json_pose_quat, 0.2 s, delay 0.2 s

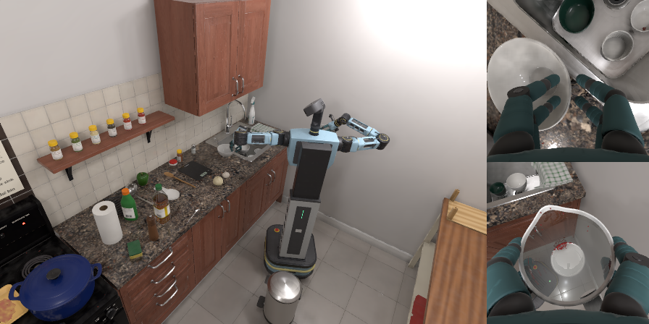R 429 -167 1167, 50 43 -75, 64 -77 -1, 112, tips 19 -67 128, 19 67 129, -19 60 133, -19 -62 132. L 317 564 974, 22 26 -94, 17 -96 -22, 22, tips 19 19 131, 19 -19 131, -19 -19 131, -19 19 131. Base. Camera -1693 381 2231, 82 4 -57, 9 -99 6
{"right": {"position": [0.429, -0.167, 1.167], "rotation": [0.123, -0.880, -0.318, -0.329], "gripper": 0.112, "thumb": [0.019, -0.067, 0.128], "index": [0.019, 0.067, 0.129], "middle": [-0.019, 0.060, 0.133], "ring": [-0.019, -0.062, 0.132]}, "left": {"position": [0.317, 0.564, 0.974], "rotation": [0.123, -0.983, -0.071, -0.119], "gripper": 0.022, "thumb": [0.019, 0.019, 0.131], "index": [0.019, -0.019, 0.131], "middle": [-0.019, -0.019, 0.131], "ring": [-0.019, 0.019, 0.131]}, "base": [0.000, 0.000, 0.000]}

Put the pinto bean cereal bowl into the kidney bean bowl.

{"right": {"position": [0.428, -0.167, 1.167], "gripper": 0.102, "thumb": [0.018, -0.048, 0.133], "index": [0.020, 0.037, 0.134], "middle": [-0.018, 0.001, 0.129], "ring": [-0.017, -0.001, 0.129]}, "left": {"position": [0.317, 0.565, 0.965], "rotation": [0.124, -0.982, -0.071, -0.120]}}
